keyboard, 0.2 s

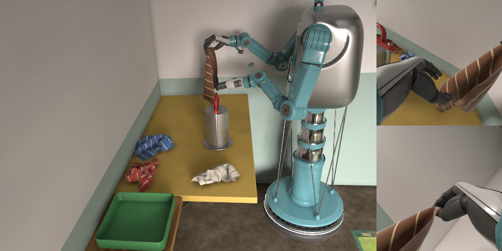R 65 486 1738, -82 57 3, -57 -81 -15, 0, tips 15 43 123, 22 52 125, 5 53 124. L 142 654 1617, -45 37 81, 87 0 49, 54, tips 16 -14 125, 21 -82 125, 4 -83 125. Base. Camera 865, -4 48 87, 100 8 0

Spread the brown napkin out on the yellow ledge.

L> d2 f12 w30 x6 thumb 0 -1 0 index 0 3 0 middle 0 3 0
